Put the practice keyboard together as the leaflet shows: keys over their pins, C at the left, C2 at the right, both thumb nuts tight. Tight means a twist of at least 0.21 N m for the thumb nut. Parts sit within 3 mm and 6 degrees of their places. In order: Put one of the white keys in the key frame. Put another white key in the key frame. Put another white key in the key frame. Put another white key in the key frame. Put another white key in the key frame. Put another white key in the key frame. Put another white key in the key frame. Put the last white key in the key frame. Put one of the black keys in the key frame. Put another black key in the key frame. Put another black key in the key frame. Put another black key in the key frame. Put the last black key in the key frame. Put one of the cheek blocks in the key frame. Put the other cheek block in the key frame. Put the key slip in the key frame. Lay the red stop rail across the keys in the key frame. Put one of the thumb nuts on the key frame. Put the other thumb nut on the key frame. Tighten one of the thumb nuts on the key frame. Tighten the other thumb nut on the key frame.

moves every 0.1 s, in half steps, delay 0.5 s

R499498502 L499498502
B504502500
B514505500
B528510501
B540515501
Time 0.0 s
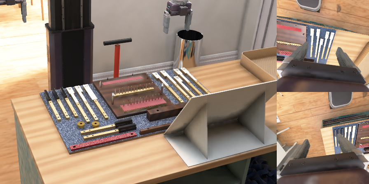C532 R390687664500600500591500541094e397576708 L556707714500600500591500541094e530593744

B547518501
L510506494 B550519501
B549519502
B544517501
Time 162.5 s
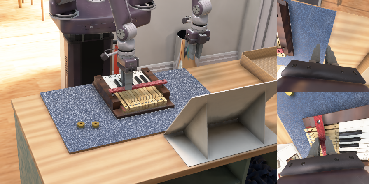C532 R505743646506599486459515590021e474628682 L578731699500600500591500541021e549618729

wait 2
R499500502
R499504502
R497508501
R497510501
R497510501
R499510502
R500510500
R499510502
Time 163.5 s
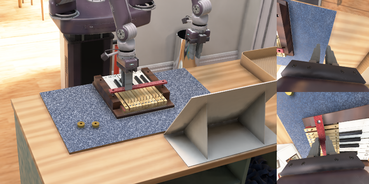C532 R505744646506599486459515590021e474629681 L578731699500600500591500541021e549618729

R497508501
R497498501
hold
hold
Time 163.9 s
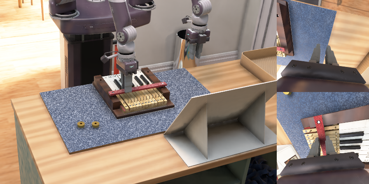C532 R505747646506599486459515590021e475631680 L578731699500600500591500541021e549618729

hold
hold
hold
hold
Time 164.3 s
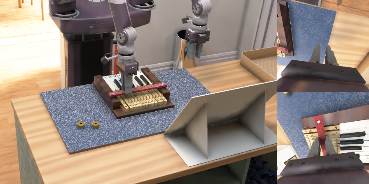C532 R505747646506599486459515590021e475631680 L578731699500600500591500541021e549618729

hold
R498498499
R496498498
R496498500
R496500503
R497500505
R499500506
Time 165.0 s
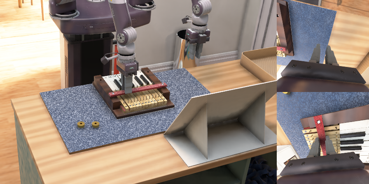C532 R505747646506599486459515590021e475631680 L578731699500600500591500541021e549618729

R503500504
R503500499
R500498496
R497498496
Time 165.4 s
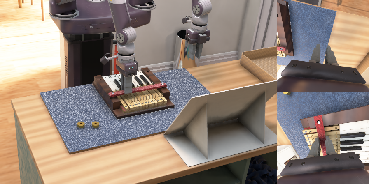C532 R505747646506599486460516590021e475631680 L578731699500600500591500541021e549618729

R496498498
R496498500
R495498502
R497498505
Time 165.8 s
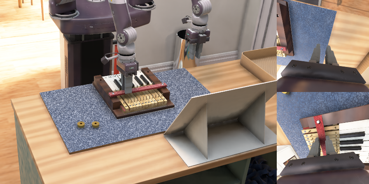C532 R505748646506599486459515590021e476632680 L578731699500600500591500541021e549618729

R499500506
R502500501
hold
R498502499
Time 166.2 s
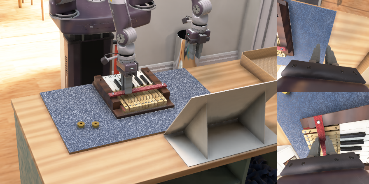C532 R505748646506599486459516590021e475631680 L578731699500600500591500541021e549618729

R497506501
R497504501
hold
hold
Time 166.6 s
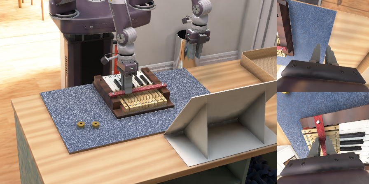C532 R505748646506599486459515590021e476632680 L578731699500600500591500541021e549618729

R497498501500500500510
R497498501500500500506
hold
hold
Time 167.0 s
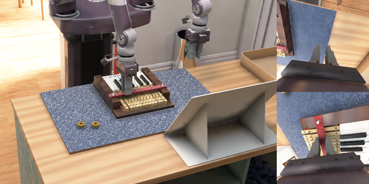C532 R505749646506599486459515590021e476632680 L578731699500600500591500541021e549618729

R499494502
R497480501
R492466493500498500500
R477460471502496501500
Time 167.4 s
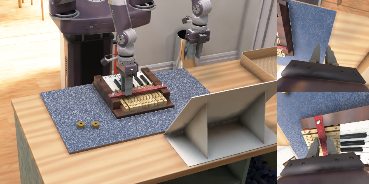C532 R505749646506599486459515590027e476632680 L578731699500600500591500541021e549618729

R463464447502488501503
R453480435503468506500
R451494432506448510500
R454500438506440510500
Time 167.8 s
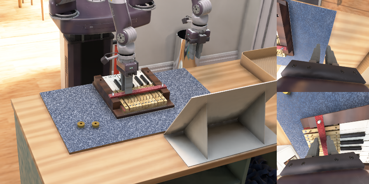C532 R504745645506599486459515590027e474630681 L578731699500600500591500541021e549618729

R458500445506438510505
R458500447506436510500
R458502445507438508500
R453508435506446506500
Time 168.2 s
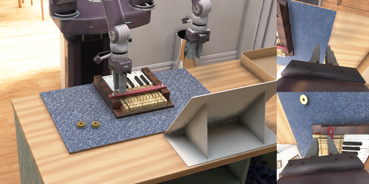C532 R496740632505599490439511579030e468629673 L578731699500600500591500541021e549618729

R450518429505458503500
R454536438502476501500
R466548454500492500503
R481544476
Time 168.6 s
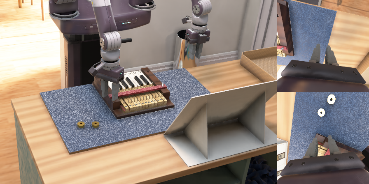C532 R486741618501600498407502538035e463634665 L578731699500600500591500541021e549618729

R494534494
R499522502
R501512503
hold
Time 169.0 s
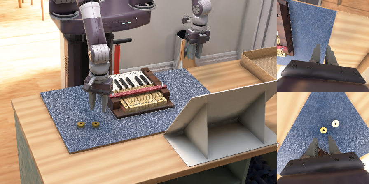C532 R478748606500600502403500523035e458646656 L578731698500600500591500541021e549618729

hold
hold
R499498502
hold
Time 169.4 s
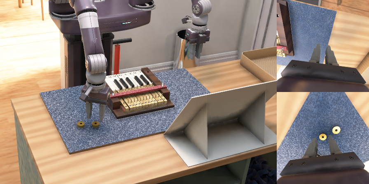C532 R477754605500600501403500523038e458651654 L578731699500600500591500541021e549618729

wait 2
R500510504
R500524504
R498530504
R499528502
R499522502
R499514502
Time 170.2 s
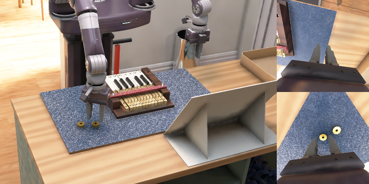C532 R477754605500600501403500523038e459651654 L578731699500600500591500541021e549618729

hold
hold
R499498502500500500462
hold
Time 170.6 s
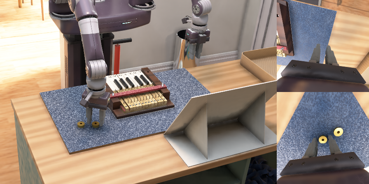C532 R477761605500600501403500523038e459656653 L578731698500600500591500541021e549618729

hold
hold
hold
hold
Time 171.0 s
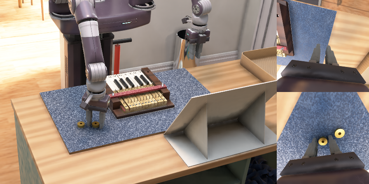C532 R477762606500600501403500523038e459657653 L578731699500600500591500541021e549618729

R500478500
R500454500
R499430502
R503412506
R520412522500498500500
R540426538502494501500
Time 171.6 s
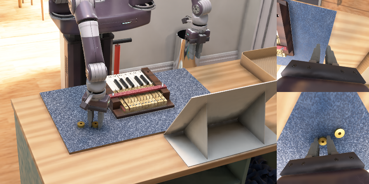C532 R477762606500600501403500523027e459656653 L578731699500600500591500541021e549618729

R560456556502484501500
R573484566502476501500
R578498570500468500500
R578500570501464498500
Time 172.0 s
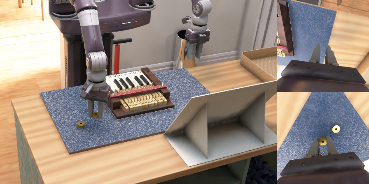C532 R479744607501600500403501523027e459643657 L578731699500600500591500541021e549618729

R578498570501460498500
R575500571501458498500
R575500571501458498500
R576498569500458500500
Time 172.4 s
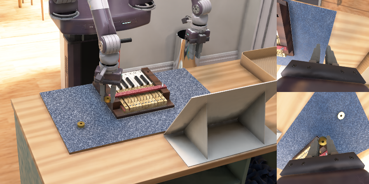C532 R494739620499600500400499506026e467636665 L578731699500600500591500541021e549618729

R576498569500458500500
R576500569501460498500
R578500570501464498500
R575500571501468498500
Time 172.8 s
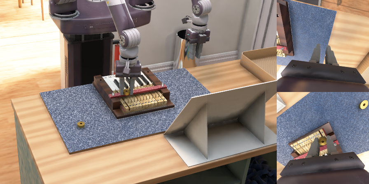C532 R509739633500600500402500480026e477635674 L578731699500600500591500541021e549618729

R571500569501476498500
R566504562501484498500
R546516541501490498500
R522524522
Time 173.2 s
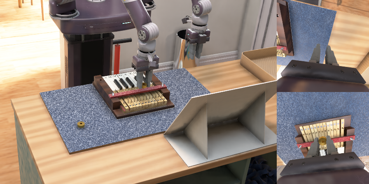C532 R528739649499600500414499449026e486636682 L578731699500600500591500541021e549618729

R505516507
R499504502
hold
hold
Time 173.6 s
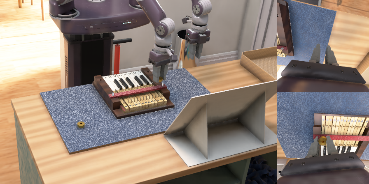C532 R541740661499600500422499438026e494641689 L578731699500600500591500541021e549618729

hold
hold
hold
hold
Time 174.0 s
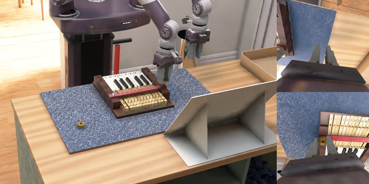C532 R542743662500600500422500437026e495642689 L578731699500600500591500541021e549618729

hold
hold
R496498500
hold
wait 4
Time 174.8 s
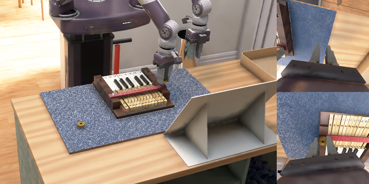C532 R542743662500600500422500437026e495642689 L578731699500600500591500541021e549618729

hold
R496498503
R497498505500502500500
R497500505
R496504503
R496508503
R497510501
R497510501
R497508501500500500500
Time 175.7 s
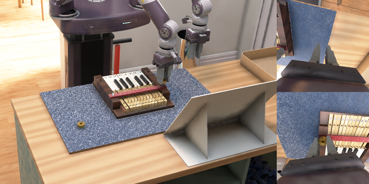C532 R542743663500600500422500438026e495642689 L578731699500600500591500541021e549618729

hold
hold
R499502502500500500510
R499502502500500500508
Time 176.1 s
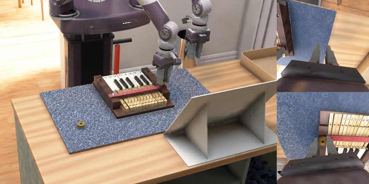C532 R542745663500600500422500438026e495644689 L578731699500600500591500541021e549618729

R497500501
hold
R496492500 L494498499500496500500
R497476501 L488498493500488500500
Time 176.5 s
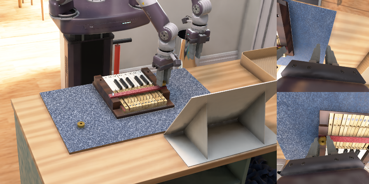C532 R542746663500600500422500438026e496644689 L578731699500600500591500541021e549618729

R492460498 L483500486500476500503
R477446487 L476500478500460500500
R459446471500502500500 L471500475500446500500
R437468454500508500500 L471502475500440500500
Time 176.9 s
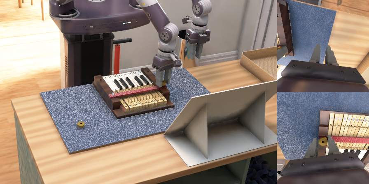C532 R542746663500600500422500438034e495644689 L578731699500600500591500542021e549618729

R420492442500516500500 L472502476500438500500
R415502439500524500500 L474502477498436499500
R415502439499528502500 L478500478498436499504
R415502439501532503500 L478500481500436500500
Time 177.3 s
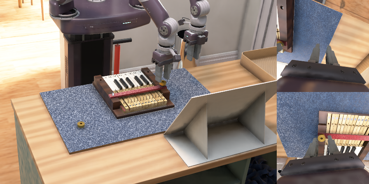C532 R539737661500600500421500438034e491636688 L574731695500600500579500562024e547619727

R417502440500536500500 L478500481500436500506
R418504438500536500500 L477502480500436500500
R415504439499538502503 L477502480500436500507
R415504439499538502500 L478500481500436500500
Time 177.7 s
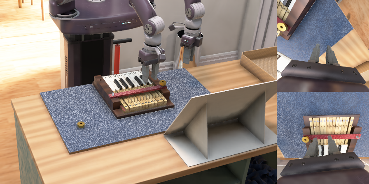C532 R523736648500600500414501450034e481632681 L569732689500600500541500591024e545619723

R415502439499538502500 L480500482498436499500
R418502438499536502500 L478500481498438499500
R418504438499532502500 L478502481500438500503
R415504439499530502500 L479502479500436500500
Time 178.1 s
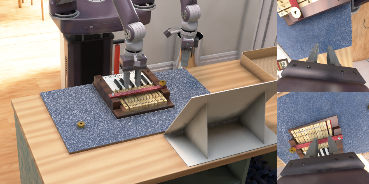C532 R505737635501600501404501474034e472631673 L564733685500600501494499600031e543620720

R415506439499526502500 L478502478498436499500
R418512438497518501500 L476500478498436499500
R424526447499512502500 L474502477499436502504
R443548462 L471502475499436502500
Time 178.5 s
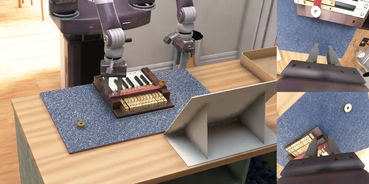C532 R485737620501600501400500504037e462633665 L559734680500600501444499583034e540621718

R467562477 L467504468500442500500
R485554490 L457508458500460500500
R496536498 L453510453498478499500
R499520502 L462512465
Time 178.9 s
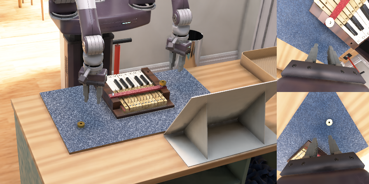C532 R469740609501600501402500518037e452638658 L555734675500600500414500552038e538623715

R501510503 L475512479499498502500
R501504503498500499500 L490506490
hold
hold
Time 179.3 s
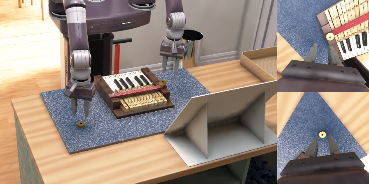C532 R463751604500600502402500519037e451647653 L547736666500600500402500518038e533626709

hold
hold
hold
R503498504 L500498504
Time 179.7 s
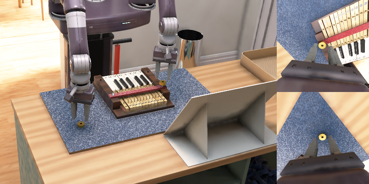C532 R463754604500600501402500519037e451648653 L542738662500600500401500515038e532628707

hold
hold
L501498503
hold
R501498503
